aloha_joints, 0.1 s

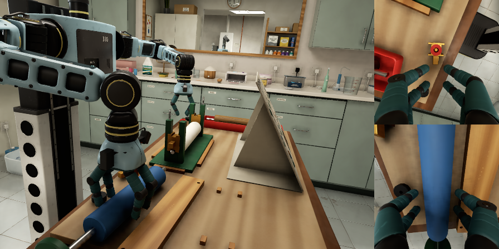R joints 82 77 -94 103 -95 79 -148, 439 -391 47, 0 -1 -100, 99 -10 0, 67, tips 18 -42 131, 19 42 131, -19 42 131, -19 -41 131. L joints 84 85 -95 133 -96 79 -111, 349 286 73, 3 -7 -100, -94 -35 0, 26, tips 18 21 131, 19 -21 131, -19 -21 131, -19 21 131. Torso joints 655. Base. Camera 666 -779 340, -25 93 -28, 96 28 6
[1.468, 1.489, -1.651, 2.322, -1.676, 1.375, -1.944, 0.23, 0.018, 0.021, 0.131, 0.019, -0.021, 0.131, -0.019, -0.021, 0.131, -0.019, 0.021, 0.131, 1.428, 1.345, -1.638, 1.796, -1.656, 1.378, -2.576, 0.60, 0.018, -0.042, 0.131, 0.019, 0.042, 0.131, -0.019, 0.042, 0.131, -0.019, -0.041, 0.131, 0.655, 0.000, 0.000, 0.000]

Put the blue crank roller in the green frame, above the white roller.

[1.468, 1.490, -1.651, 2.322, -1.676, 1.375, -1.945, 0.23, 0.018, 0.020, 0.131, 0.019, -0.021, 0.130, -0.019, -0.021, 0.131, -0.019, 0.021, 0.131, 1.424, 1.345, -1.640, 1.796, -1.659, 1.372, -2.577, 0.61, 0.018, -0.042, 0.131, 0.019, 0.042, 0.131, -0.019, 0.042, 0.131, -0.019, -0.042, 0.131, 0.655, 0.000, 0.000, 0.000]
